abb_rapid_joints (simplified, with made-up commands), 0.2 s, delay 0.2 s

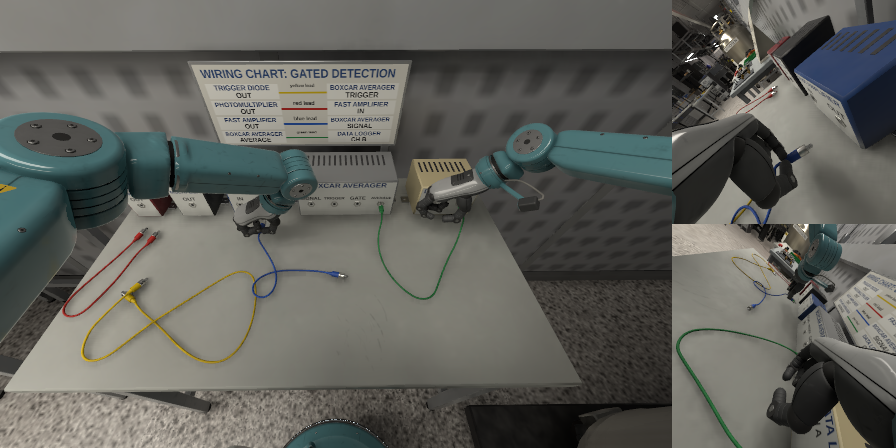R joints 104 47 -115 79 133 -47 -64, 562 -232 75, 0 0 -100, 26 97 0, 7, tips 18 32 107, 18 63 108, 6 44 74. L joints 100 12 -118 74 81 -97 160, 552 179 34, 6 1 -100, 8 -100 0, 0, tips 17 -38 106, 19 -53 108, 7 -45 63. Torso joints 245. Base. Head 0 49. Camera 172 0 515, 65 0 -76, 0 -100 0
T_ROB_R: MoveAbsJ [104.4,47.1,-114.8,79.2,132.7,-47.0,-64.5], v10, fine, tool0;
T_ROB_R: g_MoveTo 6.7;
T_ROB_R: Set_thumb [18.1,31.5,106.6];
T_ROB_R: Set_index [17.7,62.7,107.9];
T_ROB_R: Set_middle [6.5,43.8,74.0];
T_ROB_L: MoveAbsJ [100.3,11.7,-117.7,74.1,80.7,-96.8,159.6], v10, fine, tool0;
T_ROB_L: g_MoveTo 0.0;
T_ROB_L: Set_thumb [17.4,-37.7,105.9];
T_ROB_L: Set_index [18.9,-53.4,107.9];
T_ROB_L: Set_middle [6.6,-44.7,62.9];
Set_torso [244.6];
Set_base [0.0,0.0,0.0];
Set_head [0.0,49.3];

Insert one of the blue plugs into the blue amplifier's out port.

T_ROB_R: g_MoveTo 6.9;
T_ROB_R: Set_thumb [18.0,31.6,106.7];
T_ROB_R: Set_index [17.3,62.9,107.8];
T_ROB_R: Set_middle [5.7,44.0,74.6];
T_ROB_L: MoveAbsJ [100.2,11.6,-117.6,73.7,80.4,-96.6,159.3], v10, fine, tool0;
T_ROB_L: g_MoveTo 0.1;
T_ROB_L: Set_thumb [18.7,-46.4,101.2];
T_ROB_L: Set_index [20.2,-45.5,103.0];
